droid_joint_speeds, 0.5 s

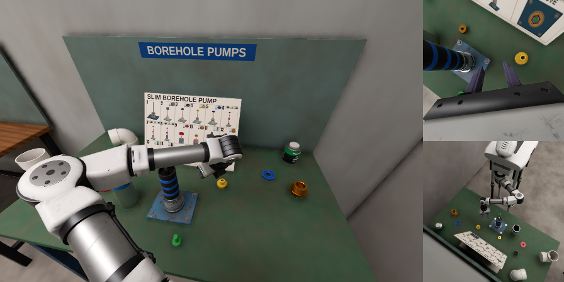R joints -64 103 88 130 108 92 -107, 693 64 174, 38 33 -86, 65 -76 -1, 42. Torso joints 687. Base. Head 5 36. Camera 257 8 647, 80 7 -59, 9 -100 0

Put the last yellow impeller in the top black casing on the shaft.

[0.36, -0.21, 0.36, -0.29, 0.38, -0.36, 0.32, 0.61, 0.000, 0.000, 0.000, 0.000, 0.00, 0.00]
